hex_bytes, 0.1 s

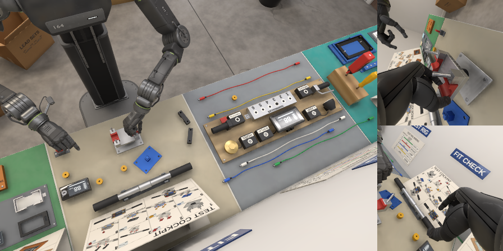R -327 828 265, 40 87 -27, 70 -48 -53, 27, tips 13 12 104, 12 66 105, 5 37 62, -8 34 55, -18 33 50. L -134 930 357, 19 89 -41, 89 2 45, 12, tips 14 -22 104, 14 -57 105, 6 -38 53, -9 -36 47, -18 -35 43. Base. Camera 1015, 8 92 39, 100 -9 0

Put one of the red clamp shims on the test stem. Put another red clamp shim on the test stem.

7958848D28718388A09AF8008008008008008008008008008008008008008008007F48057FB7F87FF7F5D6A8008008008027EE800800800800800800800800800800800800800
